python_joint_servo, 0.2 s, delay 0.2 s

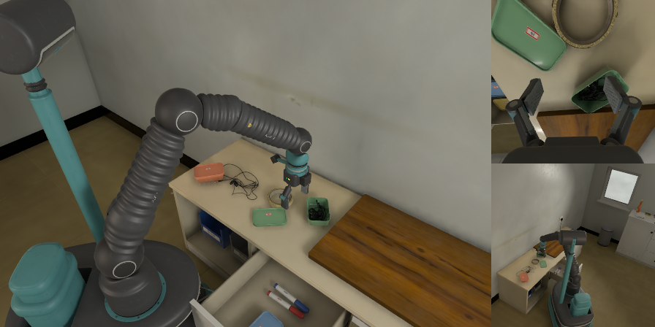R joints -26 27 100 0 53 75, 559 247 472, 0 0 -100, 75 66 0, 88. Torso joints 89. Camera 399 -596 1282, 0 79 -61, 100 -4 -4
arm.servo_j([-0.458, 0.470, 1.740, 0.005, 0.928, 1.303])
arm.gripper.move(0.088)
torso.move(0.089)

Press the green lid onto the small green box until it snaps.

arm.servo_j([-0.482, 0.414, 1.854, 0.002, 0.874, 1.030])
